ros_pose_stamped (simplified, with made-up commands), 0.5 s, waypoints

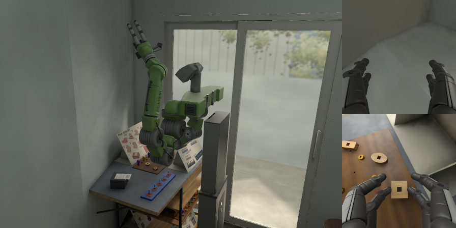R 462 -491 61, -21 -52 -83, -92 38 -1, 53, tips 18 -35 147, 18 35 147, -18 26 150, -18 -25 150. L 263 285 1101, 66 -31 68, 26 -76 -60, 126, tips 18 74 147, 18 -74 147, -18 -74 147, -18 74 147. Base. Camera -486 1486 1099, 40 -87 -28, -91 -42 2
right_pose: {position: {x: 0.4619, y: -0.4914, z: 0.0615}, orientation: {x: 0.530, y: -0.796, z: 0.166, w: 0.240}}
right_gripper: {position: 0.0534}
right_thumb: {thumb_x: 0.0184, thumb_y: -0.0348, thumb_z: 0.1469}
right_index: {index_x: 0.0184, index_y: 0.0346, index_z: 0.1469}
right_middle: {middle_x: -0.0184, middle_y: 0.0261, middle_z: 0.1503}
right_ring: {ring_x: -0.0184, ring_y: -0.0252, ring_z: 0.1499}
left_pose: {position: {x: 0.2633, y: 0.2845, z: 1.1007}, orientation: {x: -0.306, y: 0.257, z: -0.886, w: 0.235}}
left_gripper: {position: 0.1261}
left_thumb: {thumb_x: 0.0184, thumb_y: 0.0740, thumb_z: 0.1466}
left_index: {index_x: 0.0184, index_y: -0.0739, index_z: 0.1466}
left_middle: {middle_x: -0.0184, middle_y: -0.0739, middle_z: 0.1466}
left_ring: {ring_x: -0.0184, ring_y: 0.0740, ring_z: 0.1466}
base: {forward: 0.0000, left: 0.0000, turn_left: 0.000}

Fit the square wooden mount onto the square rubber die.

right_pose: {position: {x: 0.4672, y: -0.3534, z: 0.0902}, orientation: {x: 0.570, y: -0.763, z: 0.184, w: 0.244}}
right_index: {index_x: 0.0184, index_y: 0.0347, index_z: 0.1469}
right_middle: {middle_x: -0.0184, middle_y: 0.0132, middle_z: 0.1475}
right_ring: {ring_x: -0.0184, ring_y: -0.0121, ring_z: 0.1470}
left_pose: {position: {x: 0.2621, y: 0.2869, z: 1.1005}, orientation: {x: -0.307, y: 0.257, z: -0.886, w: 0.234}}
left_index: {index_x: 0.0184, index_y: -0.0741, index_z: 0.1465}
left_middle: {middle_x: -0.0184, middle_y: -0.0741, middle_z: 0.1465}
left_ring: {ring_x: -0.0184, ring_y: 0.0741, ring_z: 0.1465}
